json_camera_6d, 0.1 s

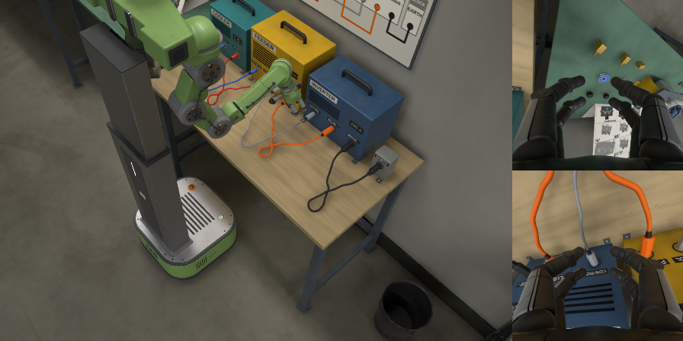R 168 -265 1892, 31 42 86, -46 -72 52, 36, tips 19 -26 147, 18 26 147, -18 26 147, -18 -26 147. L -486 -688 2182, -6 11 99, -91 -41 -1, 36, tips 18 26 147, 18 -26 146, -18 -26 146, -18 26 147. Base. Camera 2337, 1 -59 -81
{"right": {"position": [0.168, -0.265, 1.892], "rotation": [-0.835, 0.550, 0.032, -0.457, -0.724, 0.516], "gripper": 0.036, "thumb": [0.019, -0.026, 0.147], "index": [0.018, 0.026, 0.147], "middle": [-0.018, 0.026, 0.147], "ring": [-0.018, -0.026, 0.147]}, "left": {"position": [-0.486, -0.688, 2.182], "rotation": [-0.409, 0.904, -0.126, -0.911, -0.413, -0.005], "gripper": 0.036, "thumb": [0.018, 0.026, 0.147], "index": [0.018, -0.026, 0.146], "middle": [-0.018, -0.026, 0.146], "ring": [-0.018, 0.026, 0.147]}, "base": [0.000, 0.000, 0.000]}

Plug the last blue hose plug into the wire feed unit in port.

{"right": {"position": [0.194, -0.221, 1.860], "rotation": [-0.843, 0.534, 0.066, -0.410, -0.718, 0.562], "gripper": 0.036, "thumb": [0.019, -0.027, 0.147], "index": [0.018, 0.027, 0.146], "middle": [-0.018, 0.027, 0.146], "ring": [-0.018, -0.027, 0.146]}, "left": {"position": [-0.486, -0.688, 2.182], "rotation": [-0.408, 0.904, -0.126, -0.911, -0.412, -0.005], "gripper": 0.037, "thumb": [0.018, 0.026, 0.147], "index": [0.018, -0.027, 0.146], "middle": [-0.018, -0.027, 0.146], "ring": [-0.018, 0.027, 0.147]}, "base": [0.000, 0.000, 0.000]}
